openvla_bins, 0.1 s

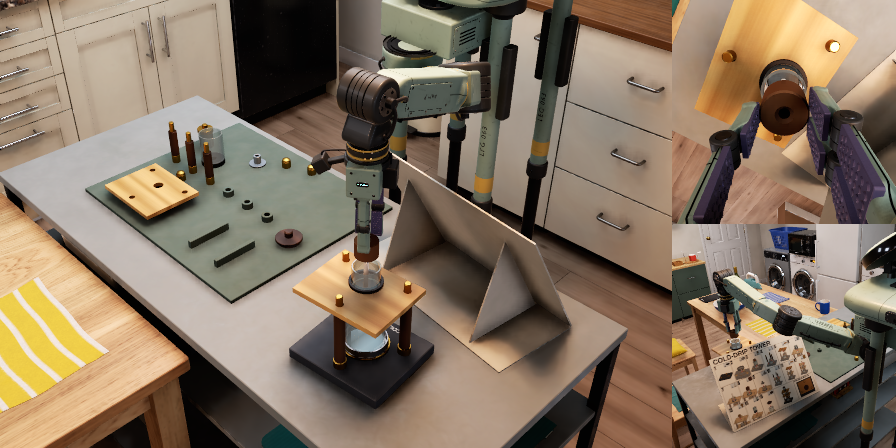R 49 15 1281, 1 81 59, 20 -58 79, 39. Base. Camera 1828, -1 -81 -58

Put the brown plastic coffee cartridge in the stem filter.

127 131 130 126 128 127 63 128 128 128
